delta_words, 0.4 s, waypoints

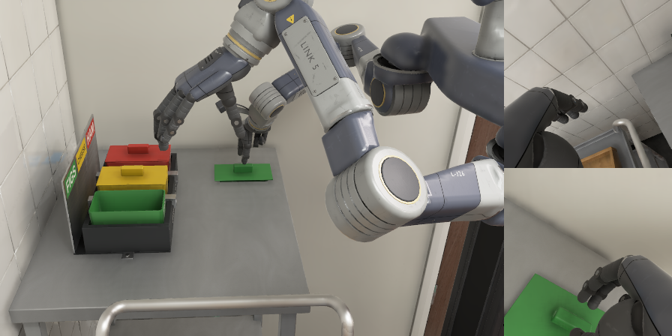R -7 694 1308, -15 99 -1, -7 0 100, 29, tips 15 25 124, 23 69 126, 7 69 125, -10 40 66, -21 39 60. L -68 365 755, 0 100 0, 98 0 20, 96, tips 15 12 123, 21 -106 124, 4 -106 125, -13 -107 122, -28 -104 102. Base. Camera 754, 1 49 87, 100 -2 0

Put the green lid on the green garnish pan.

R down 30 away 1 open 1t500500500i500500500m500500500r500500500l500500500 L right 0 tipaway 0
